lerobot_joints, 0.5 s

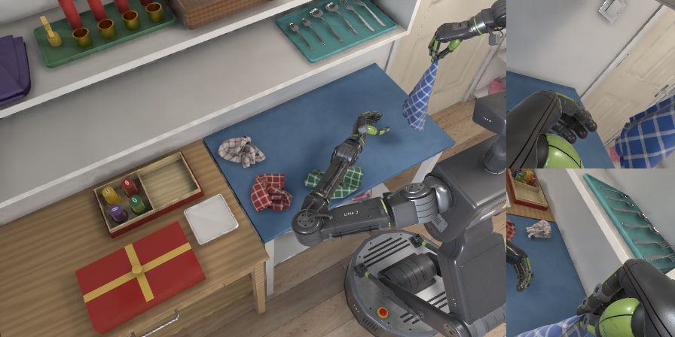R joints 134 47 -87 103 -62 72 -162, 401 -96 1253, 7 13 -99, 67 73 14, 0, tips 14 44 125, 22 52 126, 3 48 126, -12 47 122, -28 49 109. L joints 51 70 -61 133 79 -14 77, 386 64 1032, -14 -96 -25, -99 14 0, 45, tips 15 -16 124, 21 -77 125, 4 -77 125, -12 -77 121, -28 -80 109. Torso joints 376. Base. Camera -269 856 2206, 50 -21 -84, -45 -89 -4
{"right_j1.pos": 133.6, "right_j2.pos": 47.0, "right_j3.pos": -86.8, "right_j4.pos": 102.7, "right_j5.pos": -62.5, "right_j6.pos": 71.7, "right_j7.pos": -161.6, "right_grip.pos": 0, "right_thumb_x.pos": 13.8, "right_thumb_y.pos": 43.6, "right_thumb_z.pos": 124.6, "right_index_x.pos": 22.2, "right_index_y.pos": 52.1, "right_index_z.pos": 126.2, "right_middle_x.pos": 3.2, "right_middle_y.pos": 48.2, "right_middle_z.pos": 126.1, "right_ring_x.pos": -12.5, "right_ring_y.pos": 47.2, "right_ring_z.pos": 121.9, "right_little_x.pos": -27.9, "right_little_y.pos": 49.5, "right_little_z.pos": 109.1, "left_j1.pos": 50.5, "left_j2.pos": 69.8, "left_j3.pos": -61.2, "left_j4.pos": 132.9, "left_j5.pos": 78.7, "left_j6.pos": -13.8, "left_j7.pos": 77.1, "left_grip.pos": 47, "left_thumb_x.pos": 15.2, "left_thumb_y.pos": -16.5, "left_thumb_z.pos": 124.4, "left_index_x.pos": 21.0, "left_index_y.pos": -76.9, "left_index_z.pos": 125.3, "left_middle_x.pos": 3.8, "left_middle_y.pos": -76.7, "left_middle_z.pos": 125.4, "left_ring_x.pos": -12.5, "left_ring_y.pos": -77.1, "left_ring_z.pos": 121.4, "left_little_x.pos": -27.9, "left_little_y.pos": -79.6, "left_little_z.pos": 109.0, "t1.pos": 376.4, "forward.pos": 0.0, "left.pos": 0.0, "turn_left.pos": 0.0}

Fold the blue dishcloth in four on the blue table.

{"right_j1.pos": 114.6, "right_j2.pos": 41.2, "right_j3.pos": -62.2, "right_j4.pos": 97.0, "right_j5.pos": -66.8, "right_j6.pos": 85.7, "right_j7.pos": -172.7, "right_grip.pos": 0, "right_thumb_x.pos": 16.4, "right_thumb_y.pos": 59.0, "right_thumb_z.pos": 118.8, "right_index_x.pos": 20.4, "right_index_y.pos": 41.9, "right_index_z.pos": 122.4, "right_middle_x.pos": 4.6, "right_middle_y.pos": 42.6, "right_middle_z.pos": 123.6, "right_ring_x.pos": -12.5, "right_ring_y.pos": 47.9, "right_ring_z.pos": 121.8, "right_little_x.pos": -27.8, "right_little_y.pos": 50.2, "right_little_z.pos": 109.1, "left_j1.pos": 50.6, "left_j2.pos": 69.8, "left_j3.pos": -61.1, "left_j4.pos": 132.9, "left_j5.pos": 78.8, "left_j6.pos": -13.9, "left_j7.pos": 77.1, "left_grip.pos": 47, "left_thumb_x.pos": 15.2, "left_thumb_y.pos": -16.6, "left_thumb_z.pos": 124.5, "left_index_x.pos": 21.0, "left_index_y.pos": -77.0, "left_index_z.pos": 125.2, "left_middle_x.pos": 3.8, "left_middle_y.pos": -76.9, "left_middle_z.pos": 125.5, "left_ring_x.pos": -12.4, "left_ring_y.pos": -78.1, "left_ring_z.pos": 121.9, "left_little_x.pos": -27.8, "left_little_y.pos": -79.7, "left_little_z.pos": 109.0, "t1.pos": 375.7, "forward.pos": 0.1, "left.pos": -0.2, "turn_left.pos": 0.0}
